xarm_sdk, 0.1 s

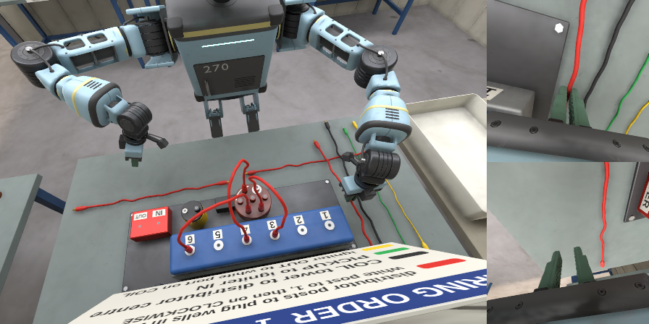R 382 -381 113, 1 -40 -92, 100 -1 1, 22. L 627 319 52, 0 0 -100, -3 100 0, 6. Base. Camera 876 -50 765, -54 5 -84, 16 99 -4
right.set_servo_cartesian([382.4, -381.5, 113.3, 179.2, 23.3, 88.9])
right.set_gripper_position(167)
left.set_servo_cartesian([627.2, 319.2, 52.4, 180.0, 0.2, -178.4])
left.set_gripper_position(47)
base.move(0.0, 0.0, 0.0)

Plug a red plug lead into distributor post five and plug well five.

right.set_servo_cartesian([382.3, -381.5, 113.1, 179.2, 23.3, 89.0])
left.set_servo_cartesian([619.1, 319.0, 98.3, 179.9, 0.0, -178.3])
left.set_gripper_position(0)
base.move(-0.1, 0.0, 0.0)
